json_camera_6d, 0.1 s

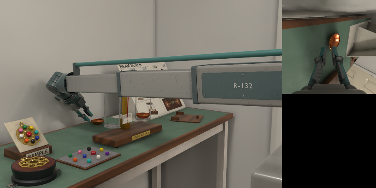R -234 97 1499, 41 61 68, 41 -79 46, 14. Base. Camera 385, 0 -99 -16
{"arm": {"position": [-0.234, 0.097, 1.499], "rotation": [-0.816, -0.090, 0.571, 0.409, -0.789, 0.459], "gripper": 0.014}, "base": [0.000, 0.000, 0.000]}

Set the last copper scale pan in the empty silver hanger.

{"arm": {"position": [-0.232, 0.099, 1.502], "rotation": [-0.816, -0.090, 0.571, 0.409, -0.789, 0.459], "gripper": 0.014}, "base": [0.000, 0.000, 0.000]}
